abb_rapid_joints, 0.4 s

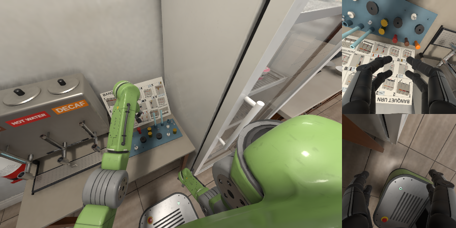R joints 0 -21 21 41 154 51 -31, 225 -234 443, -3 -15 -99, -89 -45 9, 126, tips 18 -74 147, 18 74 147, -18 74 147, -18 -74 147. L joints -30 4 78 37 30 -128 -6, 578 -13 996, 36 8 -93, -24 97 -1, 30, tips 18 23 146, 18 -23 147, -18 -23 147, -18 23 147. Torso joints 684. Base. Head -26 50. Camera 103 -31 1526, 58 -28 -77, -43 -90 0
T_ROB_R: MoveAbsJ [-0.1,-20.6,20.6,41.3,154.3,50.7,-31.2], vmax, fine, tool0;
T_ROB_R: g_MoveTo 126.1;
T_ROB_R: Set_thumb [18.4,-73.9,146.6];
T_ROB_R: Set_index [18.4,73.8,146.7];
T_ROB_R: Set_middle [-18.4,73.8,146.7];
T_ROB_R: Set_ring [-18.4,-73.7,146.7];
T_ROB_L: MoveAbsJ [-29.9,3.6,78.2,37.1,30.4,-127.6,-6.0], vmax, fine, tool0;
T_ROB_L: g_MoveTo 29.8;
T_ROB_L: Set_thumb [18.1,23.2,146.4];
T_ROB_L: Set_index [18.4,-22.7,146.9];
T_ROB_L: Set_middle [-18.4,-22.8,146.8];
T_ROB_L: Set_ring [-18.4,22.9,146.9];
Set_torso [684.0];
Set_base [0.0,0.0,0.0];
Set_head [-25.6,50.2];

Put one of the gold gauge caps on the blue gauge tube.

T_ROB_R: MoveAbsJ [-0.1,-20.8,20.6,41.4,154.3,50.7,-31.2], vmax, fine, tool0;
T_ROB_R: Set_thumb [18.4,-73.8,146.7];
T_ROB_R: Set_index [18.4,73.6,146.7];
T_ROB_R: Set_middle [-18.4,73.6,146.7];
T_ROB_R: Set_ring [-18.4,-73.6,146.7];
T_ROB_L: MoveAbsJ [-30.0,3.4,78.4,37.3,30.4,-127.7,-5.9], vmax, fine, tool0;
T_ROB_L: g_MoveTo 29.9;
T_ROB_L: Set_thumb [18.1,22.6,147.2];
T_ROB_L: Set_index [18.4,-22.8,146.9];
T_ROB_L: Set_ring [-18.4,22.9,146.8];
Set_base [5.2,9.2,-2.1];
